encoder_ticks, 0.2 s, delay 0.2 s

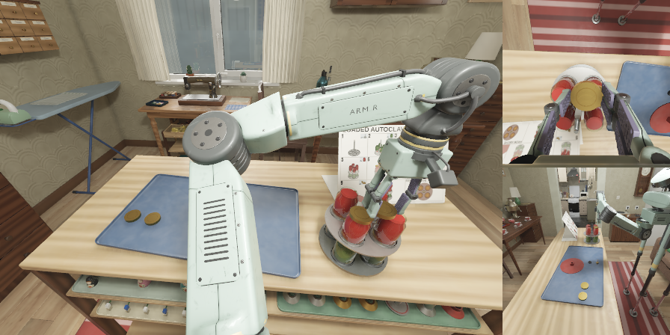R joints -21 115 69 102 -120 -104 -91, 573 -261 246, -1 1 -100, -2 100 1, 52. Torso joints 611. Base. Camera 244 6 559, 82 6 -57, 7 -100 0
1813,3357,2838,3205,685,868,1017,52,611,0,0,2048

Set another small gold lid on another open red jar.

1929,3358,2894,3085,728,867,1036,42,611,0,0,2048
